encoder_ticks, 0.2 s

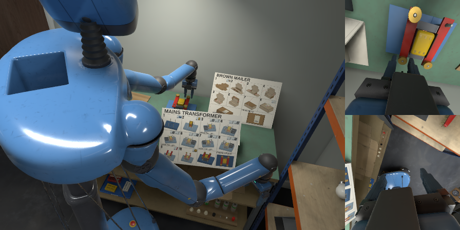R joints 3 27 81 0 -108 -3, 591 -241 953, 0 0 -100, 0 -100 0, 94. L joints 30 50 43 0 -93 -153, 620 524 968, 1 0 -100, -83 55 0, 33. Torso joints 755. Base. Camera -17 -650 1936, 31 69 -65, 93 -38 4
2081,2356,2971,2048,817,2015,94,2387,2616,2536,2050,996,304,33,755,0,0,2048

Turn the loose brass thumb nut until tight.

2081,2356,2971,2048,817,2015,94,2387,2611,2543,2048,993,612,33,754,0,0,2048
